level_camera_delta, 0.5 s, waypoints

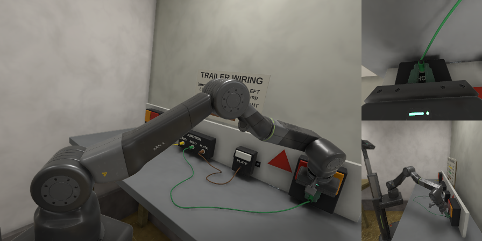R 539 369 602, 32 87 37, -75 0 66, 14. Base. Camera 436, 3 23 97, 99 -12 0

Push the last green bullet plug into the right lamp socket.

R497494497500500500530 B500500500
